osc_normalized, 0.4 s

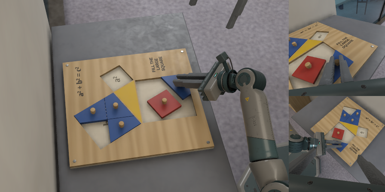R 432 -311 1083, 35 25 -90, 53 -85 -3, 128. L 522 -272 839, 62 -58 -53, -68 -74 0, 14. Camera 825 565 1955, -13 -58 -81, -98 21 0

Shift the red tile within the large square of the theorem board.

[0.000, 0.000, 0.000, 0.000, 0.000, 0.000, -1.00, 0.003, 0.004, 0.065, 0.000, 0.000, 0.000, 0.44]
